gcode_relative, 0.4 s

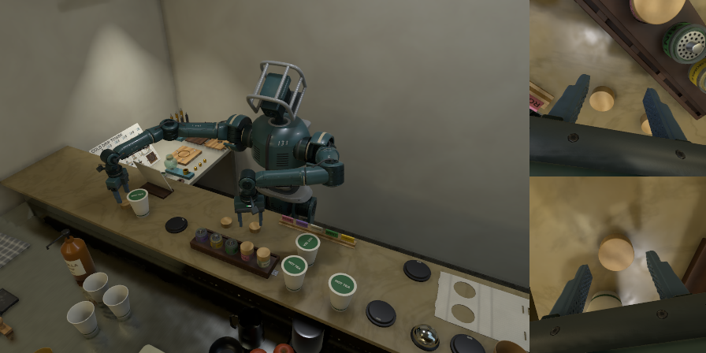R 514 -563 63, -1 0 -100, -94 -33 1, 66. L 468 84 116, -1 1 -100, 50 -87 -1, 66. Base. Camera 1340 615 1063, -72 -38 -58, -46 89 -2

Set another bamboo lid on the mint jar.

T2 G91 G1 X-64.6 Y-22.4 Z-31.7
